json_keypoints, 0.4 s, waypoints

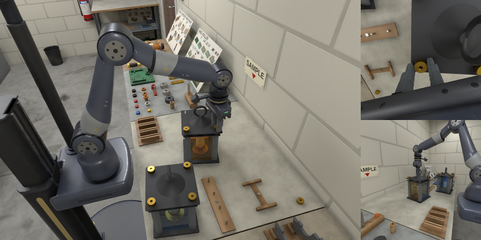R 534 -41 1053, 0 0 -100, -13 99 0, 27. Base. Camera 257 -685 1652, 16 76 -63, 97 -24 -5
{"arm": {"points": [534.0, -40.5, 1173.3, 537.1, -64.0, 1053.3, 531.0, -17.1, 1053.3]}, "base": [0.0, 0.0, 0.000]}

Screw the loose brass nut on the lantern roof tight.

{"arm": {"points": [534.6, -40.5, 1173.2, 539.4, -69.7, 1053.2, 529.7, -11.5, 1053.2]}, "base": [0.1, 0.0, 0.000]}
